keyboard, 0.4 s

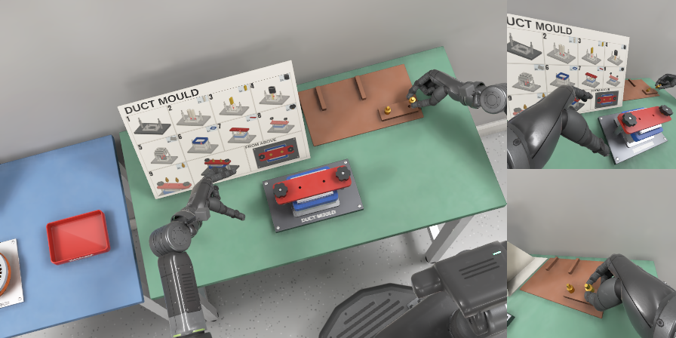R 259 1583 750, -74 64 -19, -26 -2 96, 4, tips 11 32 124, 17 55 125, 6 45 63, -10 43 56, -22 42 51. L -189 1500 480, 72 67 18, 24 0 -97, 96, tips 15 11 123, 24 -102 125, 6 -105 125, -10 -40 66, -21 -39 59. Base. Camera 1641, -9 94 34, 100 10 0

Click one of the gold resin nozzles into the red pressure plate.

R> a6 r3 s5 x4 thumb -3 -6 3 index -1 5 3 L> x1
